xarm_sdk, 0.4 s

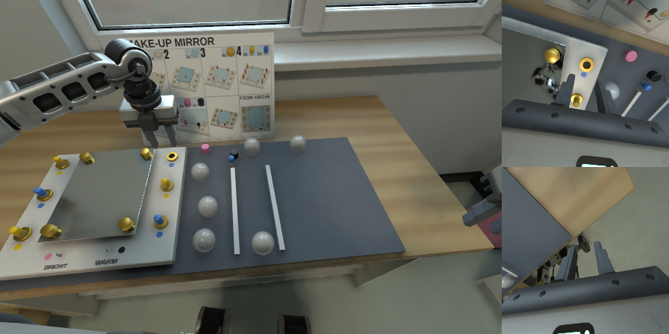R 301 -384 156, 0 0 -100, -30 -95 0, 30. L 491 260 108, -1 1 -100, 21 -98 -1, 36. Base. Head 5 52. Camera 115 6 509, 61 5 -79, 8 -100 0
right.set_servo_cartesian([300.9, -384.3, 155.6, 179.9, 0.0, -17.3])
right.set_gripper_position(234)
left.set_servo_cartesian([490.5, 260.1, 108.4, -179.6, 0.3, 12.1])
left.set_gripper_position(280)
base.move(0.0, 0.0, 0.0)
head.move(4.5, 52.0)

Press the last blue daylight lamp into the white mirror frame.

right.set_servo_cartesian([301.0, -384.3, 155.5, 179.9, 0.0, -17.3])
left.set_servo_cartesian([503.8, 164.8, 106.6, -179.8, 0.5, 1.5])
